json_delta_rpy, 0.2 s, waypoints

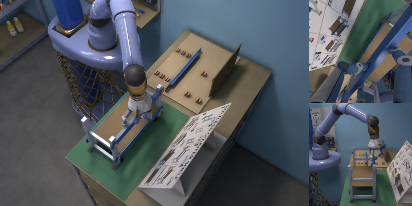R 545 -296 208, 12 -1 -99, -99 0 -12, 85, tips 0 11 133, 61 36 146, -60 35 146. Base. Camera 938 -775 1259, -32 45 -83, 81 59 1

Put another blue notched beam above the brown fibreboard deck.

{"arm": {"position": {"x": -0.2, "y": -0.4, "z": 0.1}, "rotation": {"roll": 0.1, "pitch": 0.3, "yaw": 0.0}, "grip": 0.70, "thumb": {"thumb_x": 0.0, "thumb_y": -27.7, "thumb_z": 16.0}, "index": {"index_x": 5.1, "index_y": 2.9, "index_z": 0.8}, "middle": {"middle_x": -6.5, "middle_y": 3.4, "middle_z": 0.8}}, "base": {"forward": 0.1, "left": 0.0, "turn_left": 0.0}}
